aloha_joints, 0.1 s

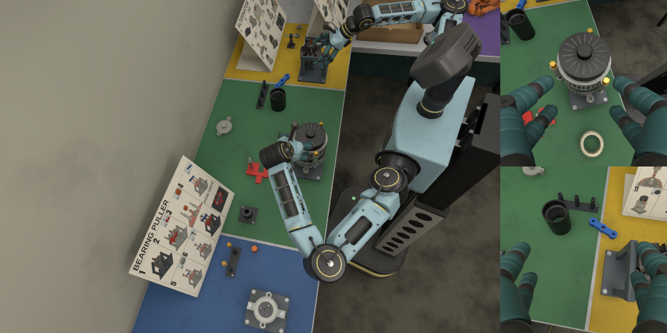R joints 108 91 -103 126 -96 53 -78, 492 -299 235, 60 28 -75, 43 -91 1, 108, tips 19 -62 131, 19 62 131, -19 62 131, -19 -62 131. L joints 71 80 -56 125 -54 74 -135, 374 166 284, 0 -67 -74, -100 -1 0, 59, tips 18 38 131, 19 -38 131, -19 -38 131, -19 38 131. Torso joints 708. Base. Camera 146 680 1198, 32 -36 -88, -87 -48 -12
[1.243, 1.391, -0.970, 2.177, -0.944, 1.295, -2.351, 0.53, 0.018, 0.038, 0.131, 0.019, -0.038, 0.131, -0.019, -0.038, 0.131, -0.019, 0.038, 0.131, 1.891, 1.596, -1.798, 2.203, -1.668, 0.933, -1.359, 0.97, 0.019, -0.062, 0.131, 0.019, 0.062, 0.131, -0.019, 0.062, 0.131, -0.019, -0.062, 0.131, 0.708, 0.000, 0.000, 0.000]

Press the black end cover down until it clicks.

[1.243, 1.433, -0.949, 2.139, -0.897, 1.351, -2.408, 0.54, 0.018, 0.038, 0.131, 0.019, -0.038, 0.131, -0.019, -0.038, 0.131, -0.019, 0.038, 0.131, 1.891, 1.594, -1.798, 2.200, -1.669, 0.934, -1.359, 0.97, 0.019, -0.062, 0.131, 0.019, 0.062, 0.131, -0.019, 0.062, 0.131, -0.019, -0.062, 0.132, 0.708, 0.000, 0.000, 0.000]
